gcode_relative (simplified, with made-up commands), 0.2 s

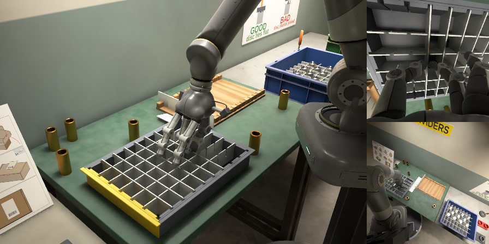R 460 -18 926, 11 14 -98, 61 78 17, 3, tips 0 -14 175, 30 95 176, 0 12 177, -30 95 176. Base. Camera 433 822 1501, 5 -86 -51, -100 -7 2

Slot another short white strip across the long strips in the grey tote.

G91 G1 X-0.2 Y-10.7 Z30.9 A0.0 B0.0 C0.0 S23.0
M100 (thumb) 0.0 -7.7 0.0
M100 (index) 0.0 20.3 -11.1
M100 (middle) 0.0 8.6 -0.1
M100 (ring) 0.0 19.9 -10.9
